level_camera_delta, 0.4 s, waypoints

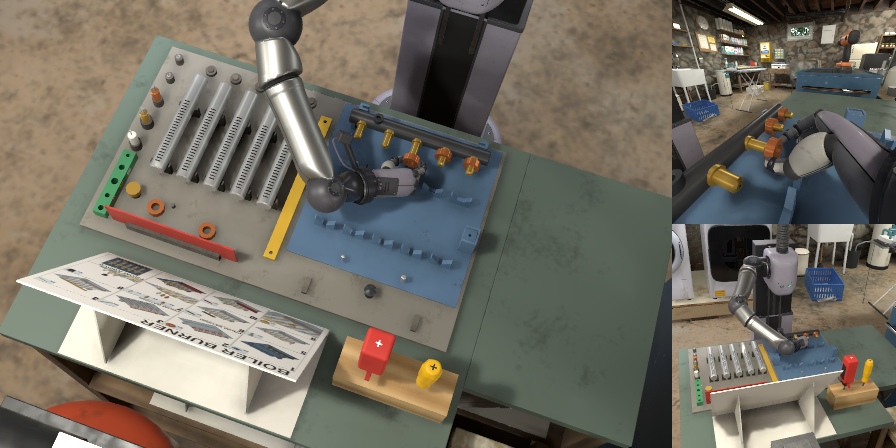R 171 1298 670, 36 61 71, 93 -17 -33, 14, tips 13 21 105, 12 57 105, 6 38 53, -9 36 47. Base. Camera 1344, 2 92 39, 100 -3 0

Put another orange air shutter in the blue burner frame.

R509501526500500500486t500515496i502485495m500500500r500500500
